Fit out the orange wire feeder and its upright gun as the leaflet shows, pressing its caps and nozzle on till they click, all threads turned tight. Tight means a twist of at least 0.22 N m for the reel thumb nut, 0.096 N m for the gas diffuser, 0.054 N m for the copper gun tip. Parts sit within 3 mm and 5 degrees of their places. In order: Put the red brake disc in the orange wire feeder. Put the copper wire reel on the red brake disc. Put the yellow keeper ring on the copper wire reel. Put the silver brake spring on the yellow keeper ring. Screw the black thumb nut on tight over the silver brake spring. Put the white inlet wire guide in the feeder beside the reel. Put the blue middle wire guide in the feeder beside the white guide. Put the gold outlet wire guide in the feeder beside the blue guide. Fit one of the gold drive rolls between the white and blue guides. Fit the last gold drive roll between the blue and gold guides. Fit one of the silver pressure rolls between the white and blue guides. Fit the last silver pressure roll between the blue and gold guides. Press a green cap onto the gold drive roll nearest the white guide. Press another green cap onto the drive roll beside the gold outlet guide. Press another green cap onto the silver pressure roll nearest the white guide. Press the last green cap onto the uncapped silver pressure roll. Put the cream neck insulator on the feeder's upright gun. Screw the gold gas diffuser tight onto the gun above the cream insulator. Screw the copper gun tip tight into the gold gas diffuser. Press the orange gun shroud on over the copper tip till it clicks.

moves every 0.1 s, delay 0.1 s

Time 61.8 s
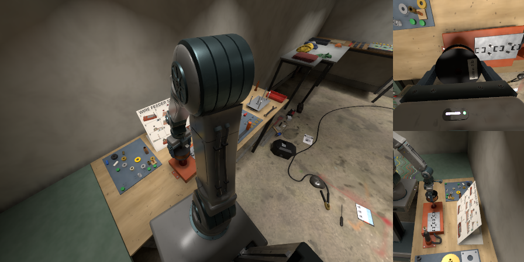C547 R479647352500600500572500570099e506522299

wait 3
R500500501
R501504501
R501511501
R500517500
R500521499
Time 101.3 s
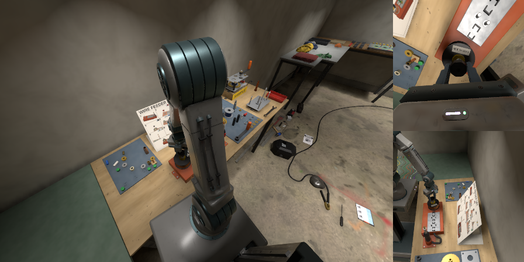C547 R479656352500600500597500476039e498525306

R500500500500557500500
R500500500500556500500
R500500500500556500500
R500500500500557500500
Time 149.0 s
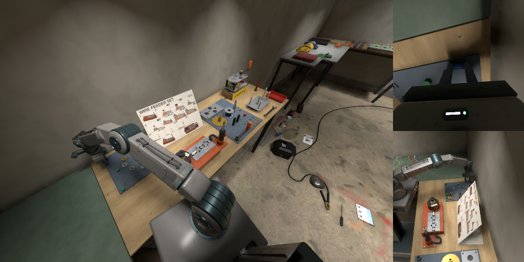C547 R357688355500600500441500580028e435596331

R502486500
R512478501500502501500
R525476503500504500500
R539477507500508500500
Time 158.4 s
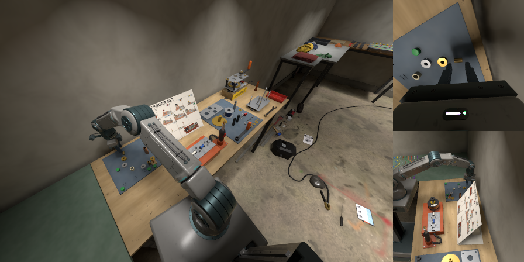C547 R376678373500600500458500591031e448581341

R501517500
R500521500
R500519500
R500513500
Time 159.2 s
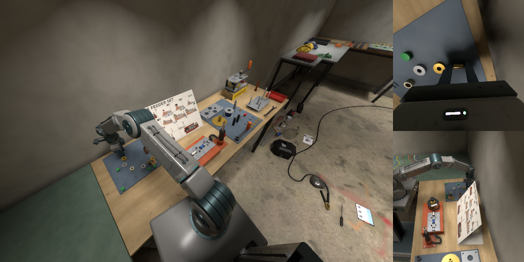C547 R376688373500600500458500591031e446586342

R501500500
hold
hold
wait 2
R500494500
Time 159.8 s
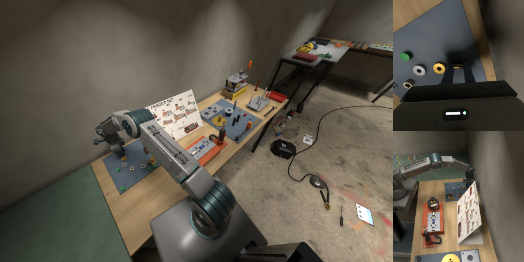C547 R376688373500600500458500591022e446586341

R501486500
R507475501500501500500
R516470502499503500500
R529468504499507500500
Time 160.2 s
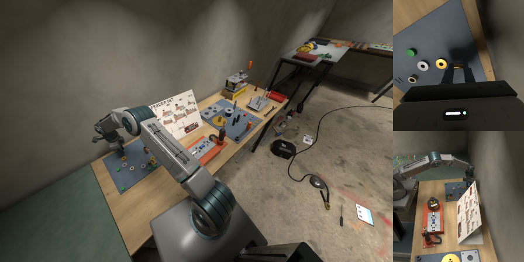C547 R378681374500600501459499591022e448582341

R541471505500510500500
R549476506500512500500
R553481506500512500500
R554486507499513500500
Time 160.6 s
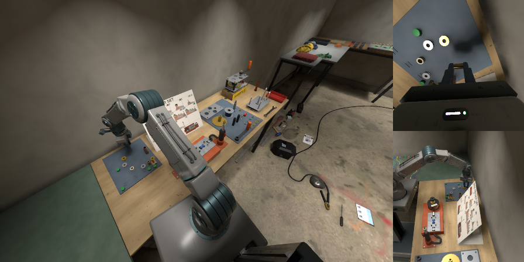C547 R394670376499600500472499596022e459566341

R554489507499513499500
R555491507499514499500
R555492507500514500500
R556493507500515500500
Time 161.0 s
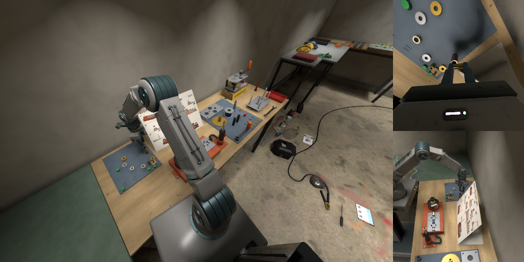C547 R416666379500600500491500600022e472554340

R555494506500515500500
R555495507500515499500
R555496507500515500500
R555497507500515500500
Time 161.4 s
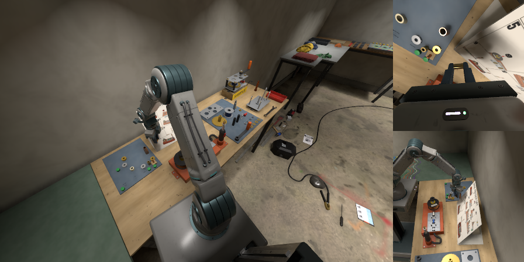C547 R439664382500600500512500599022e483545338

R555497507500515500500
R555497507499515499500
R556498506499515499500
R556499507500515500500
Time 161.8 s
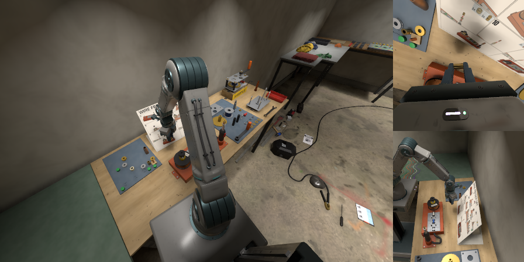C547 R461663385500600500532500595022e494540336

R555499507500515500500
R555499506500514500500
R555501506500514500500
R556503506500513500500
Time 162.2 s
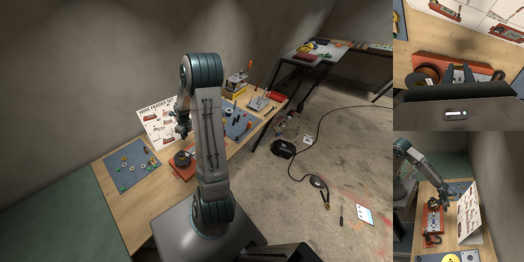C547 R483663388500600500551500586022e503537335

R556504506500513499500
R555505506500512499500
R553507506500511500500
R546509505500509500500
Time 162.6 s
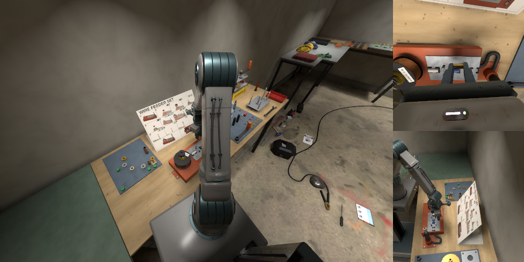C547 R505664391500600500565500576022e512537336

R536511503500507500500
R524510502500504499500
R516508501
R509506500
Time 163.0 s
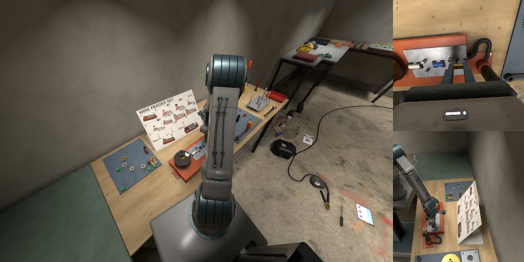C547 R519668392500600500572500570022e519539338

R505503500
R501501500
R500500500
hold
R500500500
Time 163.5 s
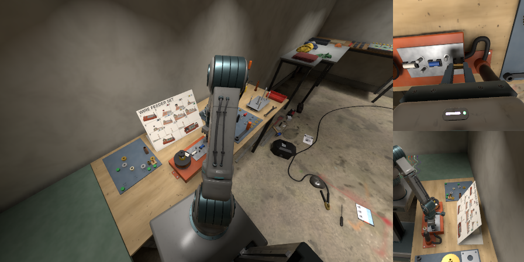C547 R521670392500600500571500570022e520540340

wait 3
R501502500
R501504500500500501500
R501506500
R500507500
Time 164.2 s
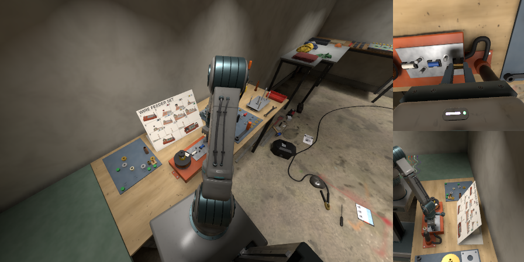C547 R521671392500600500572500570022e521541340

R499507500
R500506500
R500504500
R500504500
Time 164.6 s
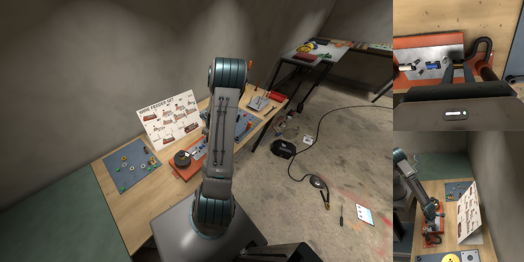C547 R521673392499600500571501570022e521542342

R500504500
R500504500
R500503500
R500503500
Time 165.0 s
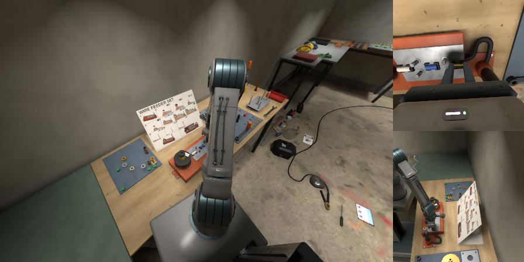C547 R521675392499600500571501570022e521543343

R500502500
hold
hold
R500500499500500500510
R500499499500500500509
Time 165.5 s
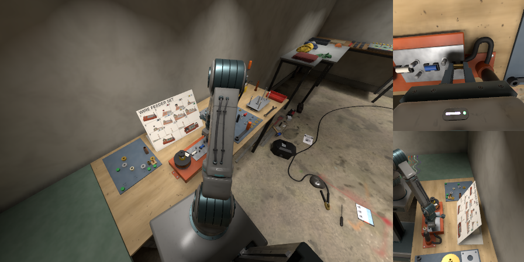C547 R521676392499600500572501570022e521544344

R500493500
R498486500
R489480498
R477478495
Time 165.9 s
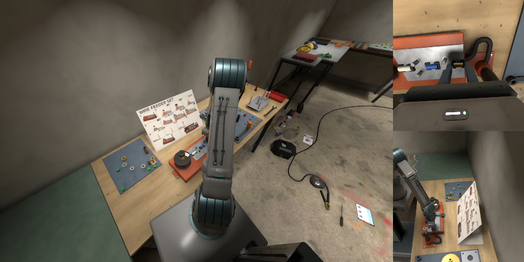C547 R521673392499600500572501570031e521542342

R461481492
R450487490
R444492489
R443495488500500500500
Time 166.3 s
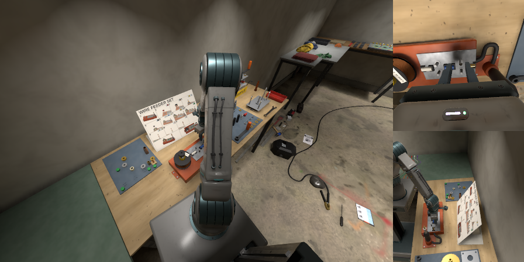C547 R507666389499600500571500570031e514537336

R443497488
R443498488500500500504
R443499489
R443500489500500500503
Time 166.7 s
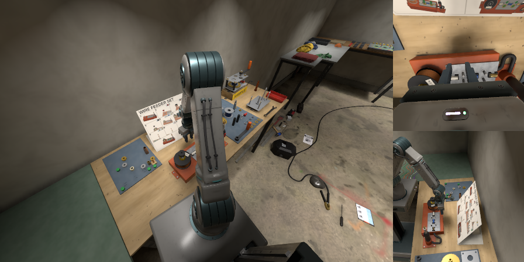C547 R484664384500600500572500570035e502536333

R444501489
R444501488
R443502488
R443502488500500500504
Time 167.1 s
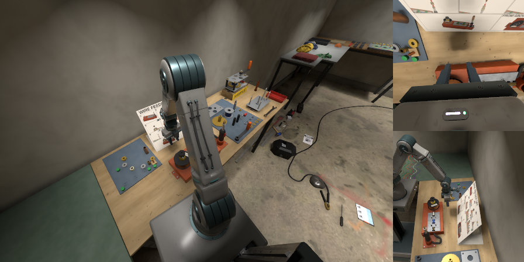C547 R461664379500600500572500570038e490538331

R443502489
R444503489
R444504488
R443504488
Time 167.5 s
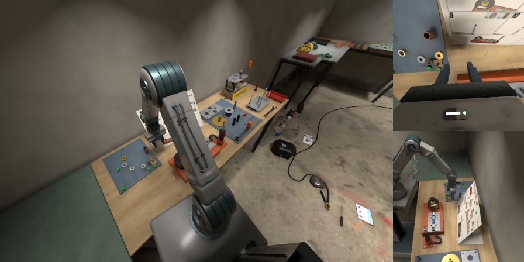C547 R438665374500600500572500570042e478542330

R443504489
R443505489
R444506489
R444507488
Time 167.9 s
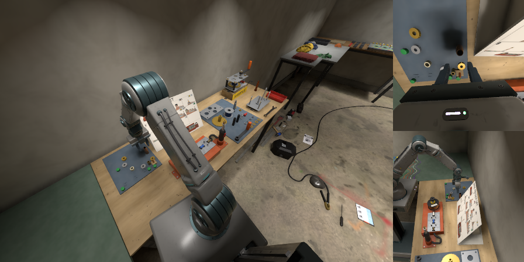C547 R416667369500600500572500570042e465548329

R445509488
R446512489
R454513491
R465514493
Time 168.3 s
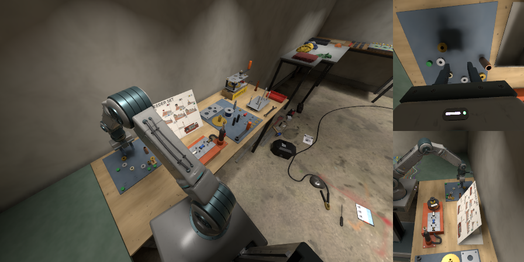C547 R393671364501600500572500570042e453559327

R478512496
R487511498
R494508499
R497506499
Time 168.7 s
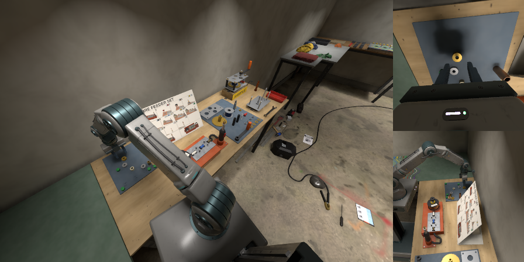C547 R383676362501600500572500570042e446567327

hold
hold
hold
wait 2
R501505501
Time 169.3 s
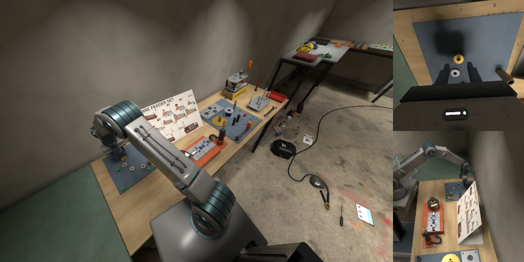C547 R382677362500600500572500570042e445568327

R501511501
R501519501
R501522500
R501520500
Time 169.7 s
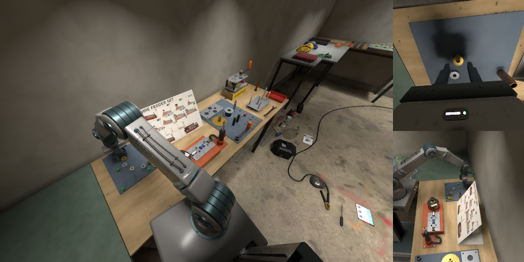C547 R382681362500600500572500570042e444570328

R500515500
R500508500
R500504500
R500501500
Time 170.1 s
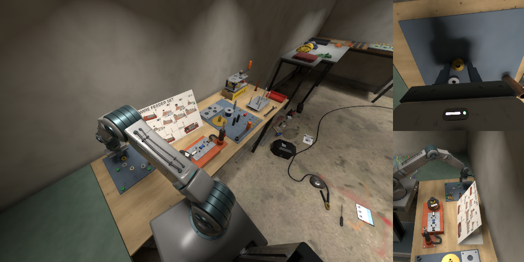C547 R382688362500600500572500570042e442574329

R500500500500500501473
hold
hold
hold
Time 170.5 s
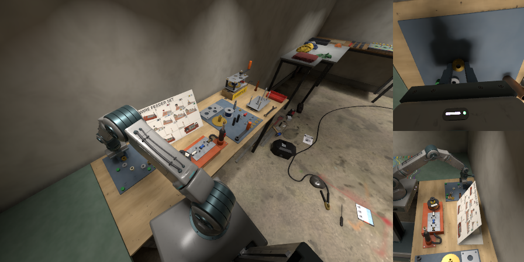C547 R382688362499600500572501570028e442574329

hold
hold
R500493500
R502486500
R511478500501500500500
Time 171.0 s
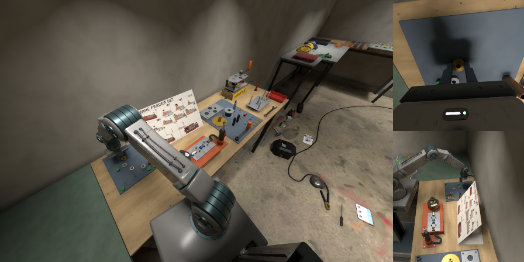C547 R382687362499600500572501570028e443574329

R522474501
R536473502
R547475503
R553478503e535464503
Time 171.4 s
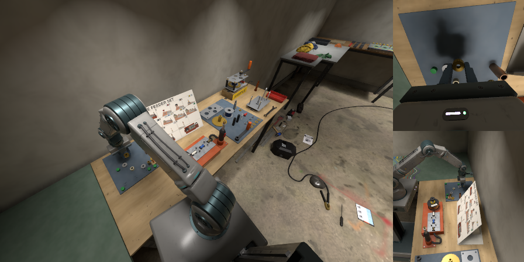C547 R392677363499600501572500570028e449563327

R555481503499500499500e536467502
R555483503
R555485503
R555485503
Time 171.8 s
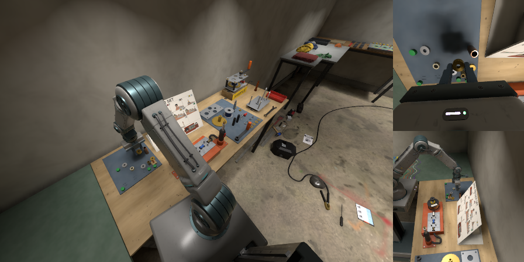C547 R414670364499600500572500570028e463550328

R556486503
R556487503
R556488502
R555488503
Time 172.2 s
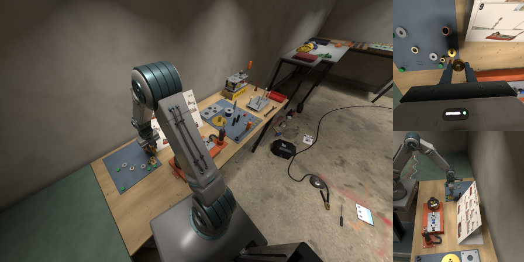C547 R437664365500600500572500570028e477540326

R556488503
R556489503
R556490503
R556492503
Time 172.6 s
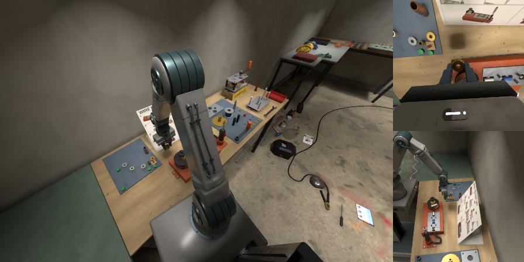C547 R459660367499600500572500570028e490533323

R557493503
R557495503
R557498503
R556503503
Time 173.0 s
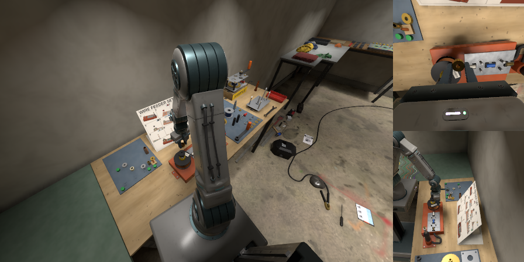C547 R482657368500600500572500570028e502529319

R554508503
R544514502
R532518502
R518518501
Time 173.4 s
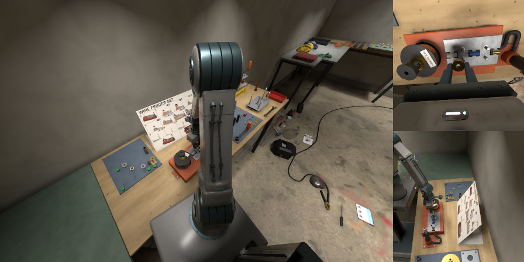C547 R502661370500600500572500570028e510529321

R509515500
R503510500
R501506500
hold
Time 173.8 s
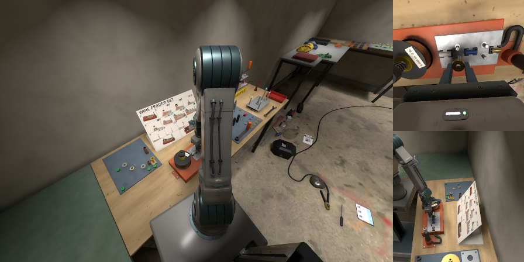C547 R505667370500600500572500570028e511531326

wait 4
R500500500
hold
hold
R500501500
R499503501
R499505501
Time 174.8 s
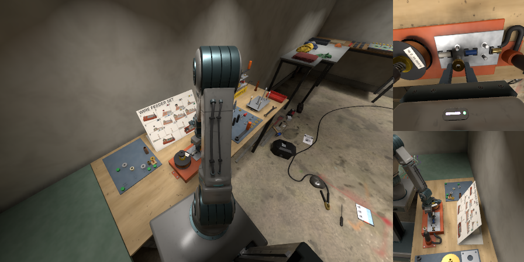C547 R505667370500600500572500570028e511532327

R499506501
R500506500
R500505500
R500505500
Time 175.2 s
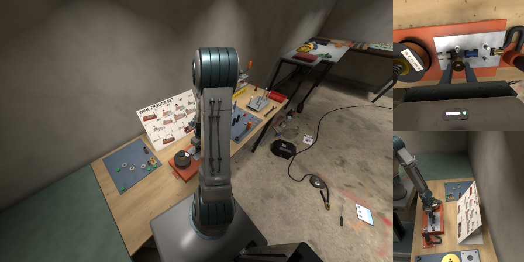C547 R505670370500600500572500570028e511533329

R500505500
R500506500
R500506500
R500506500
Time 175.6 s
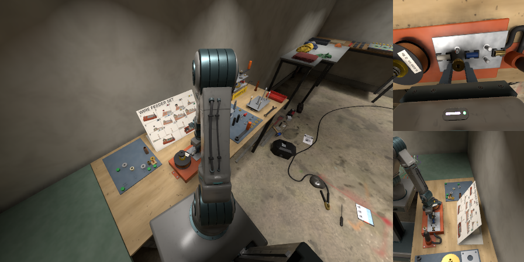C547 R505672370500600500572500570028e511534331

R500505500
R500505500
R500505500
R500505500
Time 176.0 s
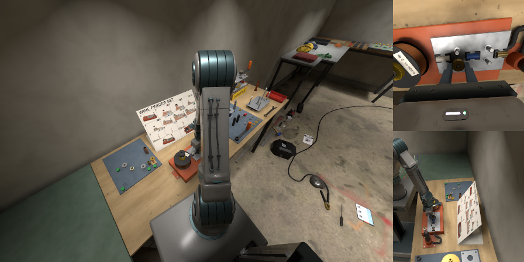C547 R505674370500600500572500570028e510536333

R500505500
R500504500
hold
hold
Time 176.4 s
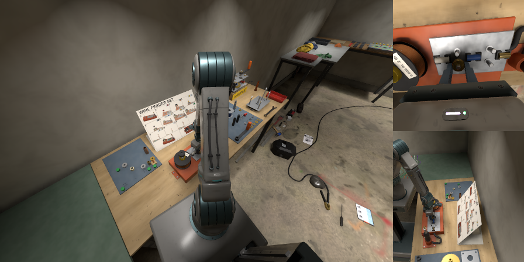C547 R505676370500600500572500570028e510537335

R500502500500500500510
R500500500500500500509
R500495500
R499487500
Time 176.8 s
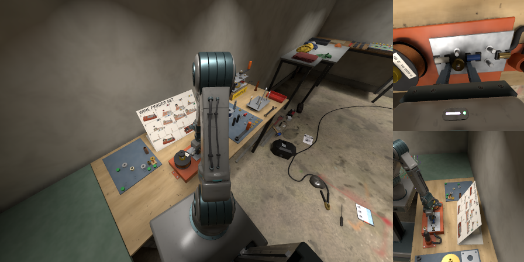C547 R505676370500600500572500570038e511537335

R495475499500501500500
R488467498500502500500
R472468498500505500500
R457474497500507500500
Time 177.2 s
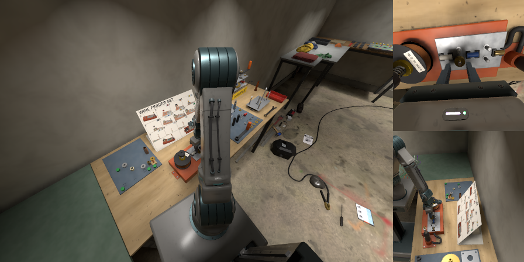C547 R503667370500600500572500569037e510532327

R447485496500508500500
R444493495500509500503
R443501495500510500500
R442505495500510500504
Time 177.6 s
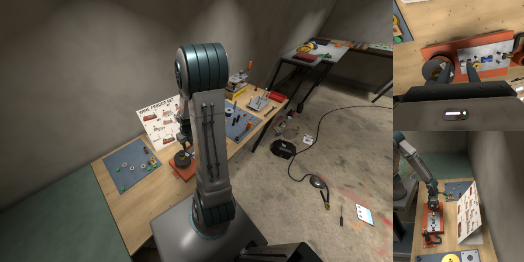C547 R484660368500600501579500561037e501529320

R442508495500510500500
R442510495500510501500
R443512495500510501500
R444514496500510500500
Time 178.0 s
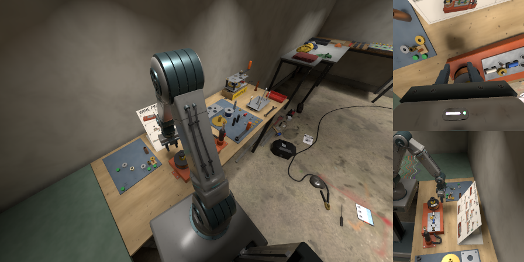C547 R460663366500600501587500549041e488533322

R445516496500509500500
R447519495500508501500
R457520496500506501500
R468520497500505500500
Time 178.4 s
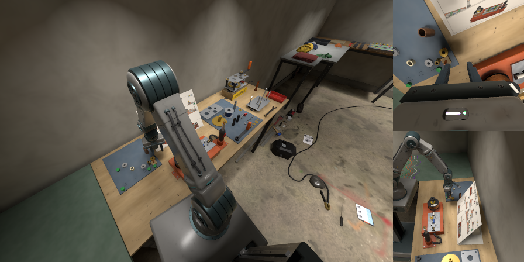C547 R438669364500600500593500537041e474540324

R481518499
R489515499
R496510500500500501500
R499505500
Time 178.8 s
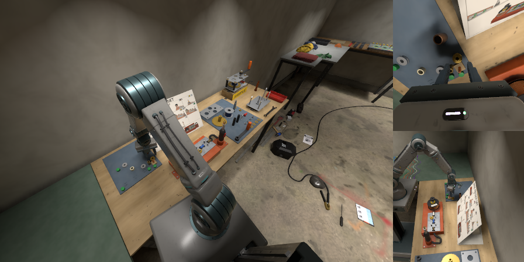C547 R429677363501600500594499533041e465547326

hold
R500501500
hold
hold
